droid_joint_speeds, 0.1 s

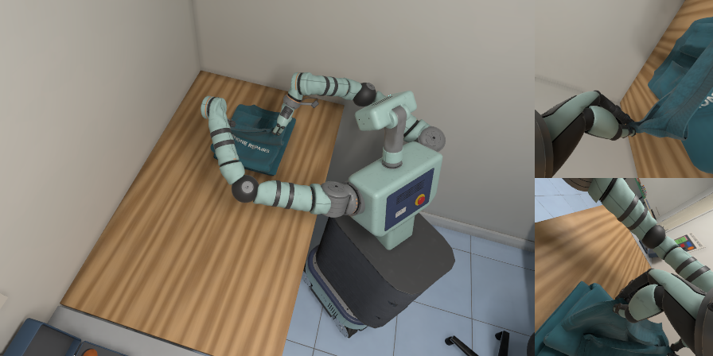R joints 127 11 -54 59 133 -90 -18, 480 233 1004, 22 10 -97, -48 87 -2, 2, tips 12 33 103, 17 47 105, 3 47 104. L joints 94 84 -43 74 124 -83 -10, 674 396 1004, 28 12 -95, -71 69 -12, 0, tips 12 -32 106, 18 -43 106, 4 -36 104. Torso joints 88. Base. Camera -235 819 2061, 44 -34 -83, -55 -83 5

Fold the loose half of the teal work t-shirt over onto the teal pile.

[0.06, 0.10, 0.06, -0.19, 0.22, -0.28, -0.01, 1.00, 0.000, 0.000, 0.000, 0.000, 0.000, 0.000, 0.000, 0.000, 0.000, 0.33, -0.30, -0.10, -0.19, -0.26, -0.15, 0.18, 1.00, 0.000, 0.000, 0.000, 0.000, 0.000, 0.000, 0.000, 0.000, 0.000, 0.000, 0.000, 0.000, 0.00]
